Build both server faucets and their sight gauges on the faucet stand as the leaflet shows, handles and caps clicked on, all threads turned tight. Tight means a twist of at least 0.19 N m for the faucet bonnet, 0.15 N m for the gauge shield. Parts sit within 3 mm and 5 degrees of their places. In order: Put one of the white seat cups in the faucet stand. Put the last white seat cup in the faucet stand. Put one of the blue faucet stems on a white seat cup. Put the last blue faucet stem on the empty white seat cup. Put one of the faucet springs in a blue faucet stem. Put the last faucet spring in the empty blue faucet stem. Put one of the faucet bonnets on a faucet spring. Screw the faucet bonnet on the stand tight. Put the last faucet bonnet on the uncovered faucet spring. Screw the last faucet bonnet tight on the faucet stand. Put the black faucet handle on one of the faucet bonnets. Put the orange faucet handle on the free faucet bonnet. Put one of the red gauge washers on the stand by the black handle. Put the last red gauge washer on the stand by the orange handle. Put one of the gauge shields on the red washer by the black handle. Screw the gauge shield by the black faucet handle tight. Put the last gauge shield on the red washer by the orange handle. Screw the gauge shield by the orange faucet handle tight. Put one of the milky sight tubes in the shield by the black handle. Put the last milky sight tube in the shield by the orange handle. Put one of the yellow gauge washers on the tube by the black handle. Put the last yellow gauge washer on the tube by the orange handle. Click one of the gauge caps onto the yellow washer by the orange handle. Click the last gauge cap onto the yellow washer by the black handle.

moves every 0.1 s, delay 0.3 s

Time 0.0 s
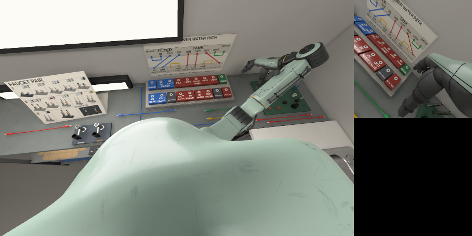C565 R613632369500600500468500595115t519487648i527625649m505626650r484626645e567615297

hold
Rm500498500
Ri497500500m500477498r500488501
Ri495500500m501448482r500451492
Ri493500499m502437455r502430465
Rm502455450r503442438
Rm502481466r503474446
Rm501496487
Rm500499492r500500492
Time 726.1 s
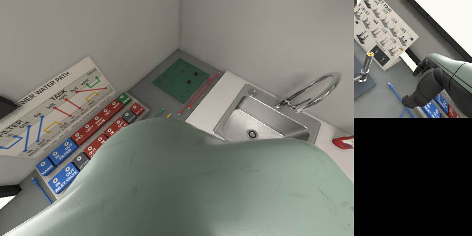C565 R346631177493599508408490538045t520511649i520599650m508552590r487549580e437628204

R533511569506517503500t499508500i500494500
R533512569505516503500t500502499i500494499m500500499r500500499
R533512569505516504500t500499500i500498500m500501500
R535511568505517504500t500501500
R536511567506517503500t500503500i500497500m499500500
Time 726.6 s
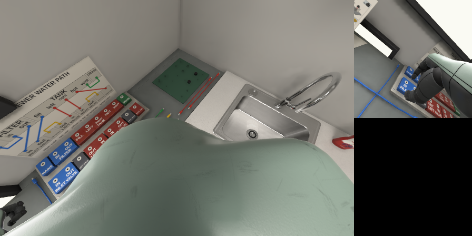C565 R364637215488598518424479562024t520526649i520586650m508552590r487549580e451645219

R537511566506517504500t500501500i500500499r500500501
R538511566505517504500t500501500
R539510566505517504500i500502500m500500501
R540510565506517504500
R542510563506518504500
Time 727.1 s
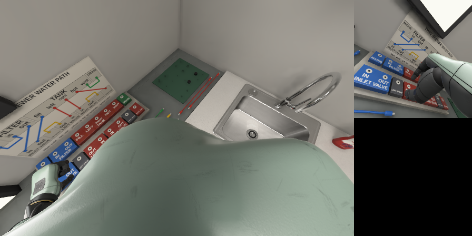C565 R383643252487595530448468580020t520528649i520582650m507552589r487549579e469656235

R543510562505518504500
R541509558502516504500
R539508554500515503500
R538507550498515502500
R537506547497514502500
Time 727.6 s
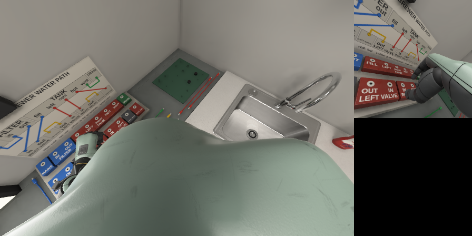C565 R406648287491591540478459589021t520528649i520584650m507552590r487549580e490661245

R536506545497513502500
R536506543497513501500
R537506543497513501500
R537505542497513502500
R538505541497513502500
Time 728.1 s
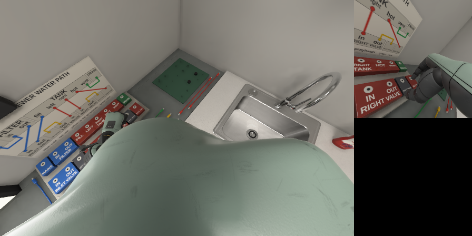C565 R427652314496593536504464593021t520528649i520584650m507552590r487549580e499661245

R538505540497513502500
R539505540497513501500
R541505541497513501500
R542505541496513502500
R543505541496513502500
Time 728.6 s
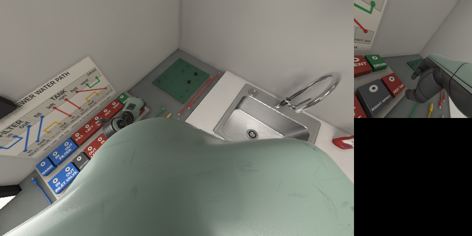C565 R448655336501596529527472592021t520528649i520584650m507552590r487549580e497661247

R546505543496514501500
R550506545496515501500
R554506548496517502500
R557506551495517502500
R558506552495517502500
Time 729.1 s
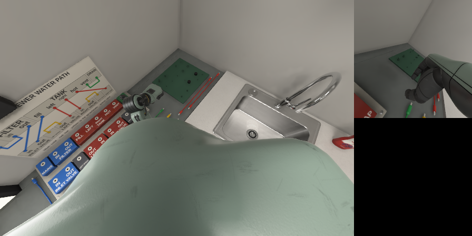C565 R472658358503598520550481585021t520528649i520584650m507552590r487549580e492660258

R557506551495517502500
R553505547496516502500
R547504542496514501500
R542504537497512501500
R537504533498511501500
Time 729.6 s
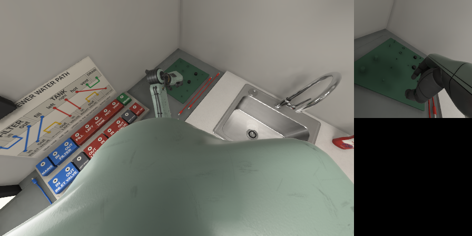C565 R503662384502600509574493566021t520528649i520584650m507552590r487549580e493654284

R531505528498510501500
R524507521498508501500
R514513512
R505515505
R501509501
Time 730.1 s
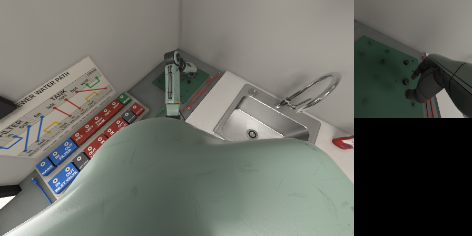C565 R525665402500600501588500548021t520528649i520584650m507552590r487549580e499642304

hold
hold
hold
hold
hold
